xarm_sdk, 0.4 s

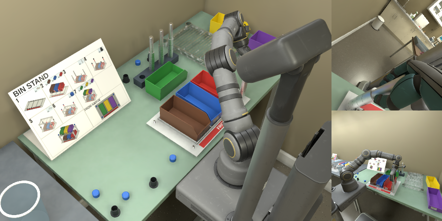R 270 -378 168, -1 -1 -100, -98 20 1, 15, tips 13 23 104, 18 52 106, 3 49 105. Base. Camera -201 671 1146, 44 -51 -74, -75 -66 1
arm.set_servo_cartesian([269.9, -378.4, 168.4, 179.7, -0.4, -101.5])
arm.set_gripper_position(156)
arm.move_thumb(13.3, 22.9, 104.3)
arm.move_index(17.8, 51.8, 105.6)
arm.move_middle(3.2, 48.7, 105.5)
base.move(0.0, 0.0, 0.0)

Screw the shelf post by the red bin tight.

arm.set_servo_cartesian([270.3, -379.4, 168.9, 179.5, 0.2, -49.7])
arm.set_gripper_position(254)
arm.move_thumb(13.2, 19.5, 104.3)
arm.move_index(17.9, 57.5, 105.6)
arm.move_middle(3.1, 55.5, 105.4)
base.move(0.1, 0.0, 0.0)
